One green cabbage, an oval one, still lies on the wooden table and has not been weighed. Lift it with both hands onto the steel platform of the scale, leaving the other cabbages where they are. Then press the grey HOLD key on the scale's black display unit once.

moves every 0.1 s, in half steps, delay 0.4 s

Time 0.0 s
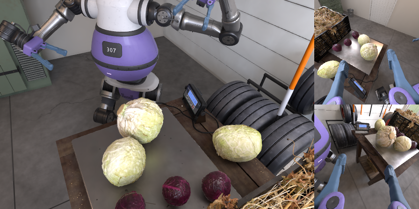C542 R397625448586549484480502402100e330644519 L526574430451558435413471540100e589609491

hold
L504510502502498500500
L512526502502492500494
L524548504504488500500
L532566506508484502496
L538578506510480502500
L540586508510476500495e478584522
L542592508510476500500e484576548
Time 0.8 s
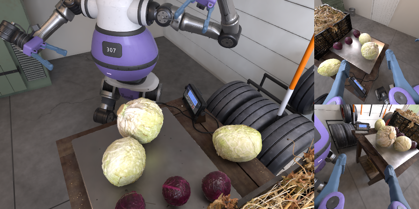C542 R397625448586549484480502402100e330644519 L528577430452559434412471538094e588612491

L544592508510476500496e494562574
L544590510510476500500e490554578
L544588510512476500495e488548580
L544588508512476502500e484542580
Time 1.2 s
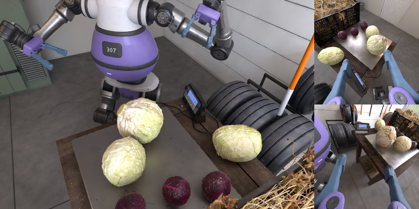C542 R397625448586549484480502402100e330644519 L537596432463563431408467520085e584631494

L544590508510476502494
L540592510510476500500
L536592508510478500500
L526592508508480500500
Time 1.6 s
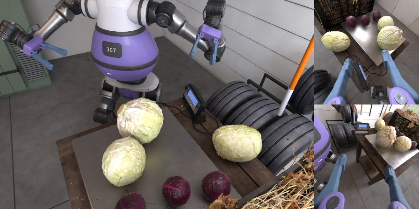C542 R397625448586549484480502402100e330644519 L547616434475568431406466500076e581644510

L512590506506484500500
L498576502
L488558500
L488536500
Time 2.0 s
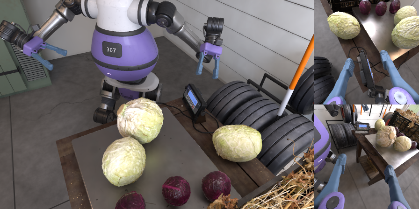C542 R397625448586549484480502402100e330644519 L555637436486572432408465481070e573654525

hold
hold
L500500500
hold
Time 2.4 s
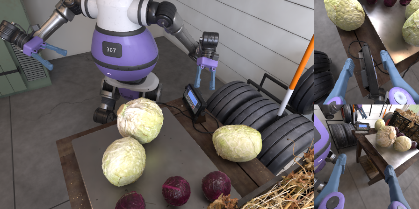C542 R397625448586549484480502402100e330644519 L554652437490574433409466476070e565661536

L498504500500498500497
L494518496
L490536492500500500491
L488550490
L484554490500500500494
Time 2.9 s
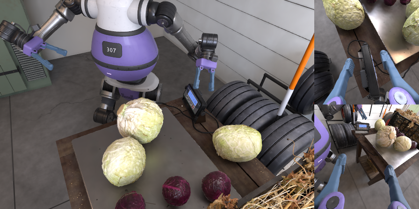C542 R397625448586549484480502402100e330644519 L554653437490574433409466476070e564661537

L486548492
L490536492
L494518496
L498504500
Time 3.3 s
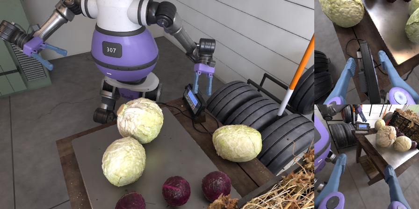C542 R397625448586549484480502402100e330644519 L552660435490574433409466476061e561663539

hold
L500500500500500500460
L500500500500500500460
L500500500500500500460
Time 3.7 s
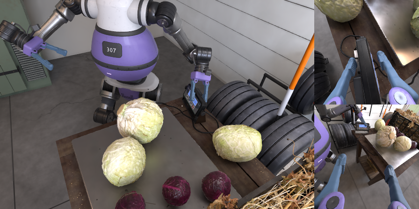C542 R397625448586549484480502402100e330644519 L550668434490574433409466475055e557665541

hold
L500500500500500500467
hold
L500496500
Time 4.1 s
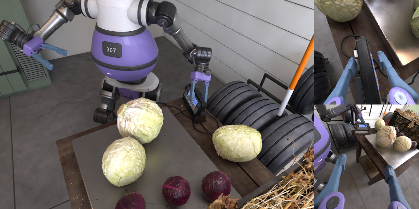C542 R397625448586549484480502402100e330644519 L550668434490574433409466476050e557665541

L500482500
L500462500
L498442500
L498430492
L494430468
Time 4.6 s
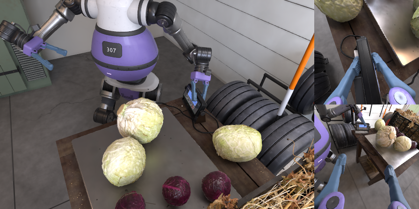C542 R397625448586549484480502402100e330644519 L550668434490574433409466476027e557665541

L488442442500498500500
L482464424500496500500
L481484414500494500500
L481494410500494500500
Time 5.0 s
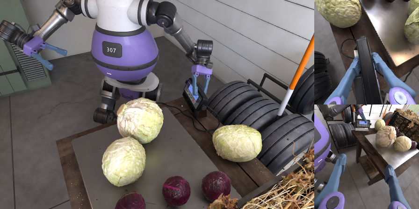C542 R397625448586549484480502402100e330644519 L549657433490574433409466476027e562663534

L479496408500496500500
L479498408498496502500
L479498410498496502500
L479496410500496500500
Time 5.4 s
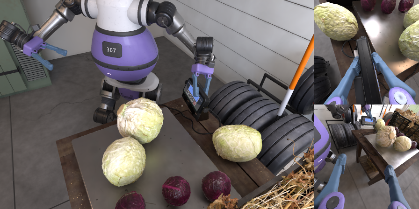C542 R397625448586549484480502402100e330644519 L547649420492574433410466473027e571657514

L479494408500494500500
L479496408
L479496408498496500500
L479498410498496502500
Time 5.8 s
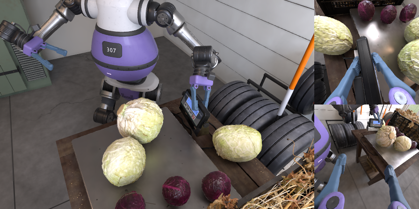C542 R397625448586549484480502402100e330644519 L542649397495574433411466469027e573650496

L479502416498496502500
L482514432e450506454
L484526454498500500500e462510474
L490530478
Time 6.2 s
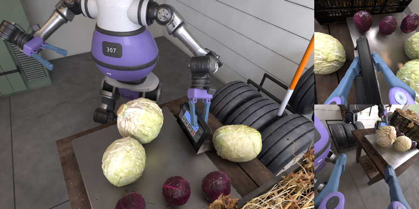C542 R397625448586549484480502402100e330644519 L539649376498575434412467465027e568645478

L496524494
L498512500
hold
hold
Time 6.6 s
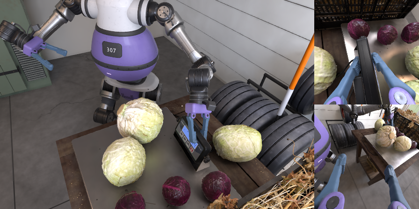C542 R397625448586549484480502402100e330644519 L536653361500575433414466463027e558645468

L498498502500500500528
L498500500
hold
hold
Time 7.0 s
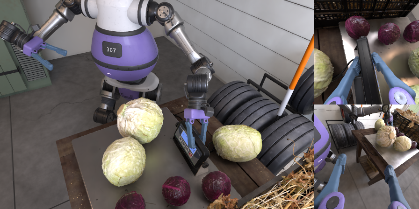C542 R397625448586549484480502402100e330644519 L535657360499574433414466463027e557646468

L500502500500500500503
L504492504
L508474508500500500506
L516452514
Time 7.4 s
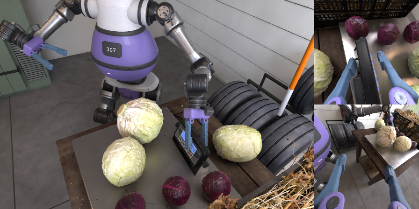C542 R397625448586549484480502402100e330644519 L535656360500574433414466463055e557646468

L526434520502500500509
L550446518504496494500
L580474512506492488508
L598500505508488484500
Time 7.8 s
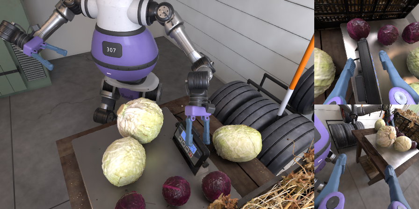C542 R397625448586549484480502402100e330644519 L536654361500574433414466463064e558645468

L604512501510488482508
L604516501510488482500e518482504
L604514501510486482507
L600516501510486482500
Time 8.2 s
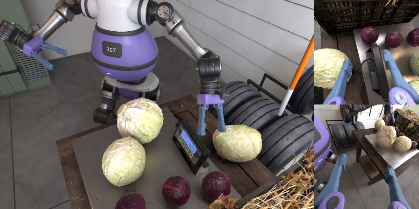C542 R397625448586549484480502402100e330644519 L550644365507576435413473458081e564639469

L596514501508488482504
L582514504508490486500
L566508502506490488500
L540504500504494492500
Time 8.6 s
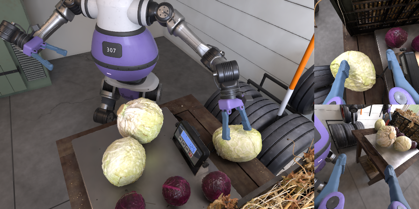C542 R397625448586549484480502402100e330645519 L573647365523579443415488448096e569634471

L514502500
L502500502
hold
R500500500500500500497 L500500500
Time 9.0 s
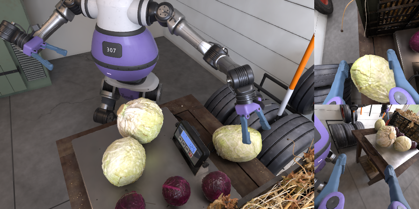C542 R397625448586549484480502402100e330645519 L590650366535579450419499442100e571630470

R510504500502500500500 L504510496
R528510500504502498491 L506526490
R550520500506502498500 L510542486
R566528500508502498492 L512552484e494504496
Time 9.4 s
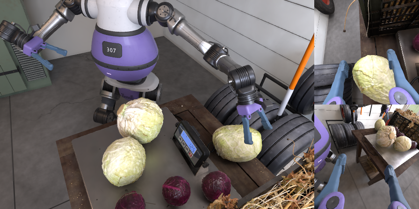C542 R397625448586549484480502402100e330645519 L591650366536579450419500442100e571630470

R580532498510504496500 L510552488e498502500
R588534499510504496493 L504544498
R590536499510504496500 L494530510
R592536499510504496493 L486512518
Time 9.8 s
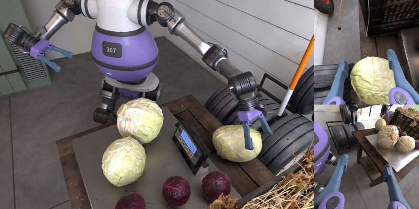C542 R405628448586548485479506402087e332646518 L593656364536579450419500442100e570631470

R592536499510504496500 L478508528
R590538499512504496492 L472510536
R590538497512504496500e556526484 L464516544
R592536497512506496493e560526484 L460522554
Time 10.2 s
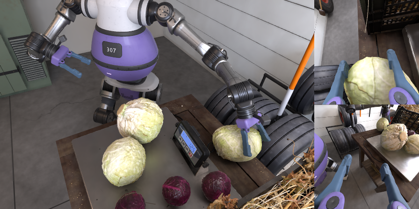C542 R425636448587547486477514404072e340651514 L593663364536578450419500442100e570632471

R594536497512506496500e558522486 L456532562
R592538497510504496493e558520486 L456530564
R592538497510504498500e562518488 L454532568
R592538497512504498500 L456530568
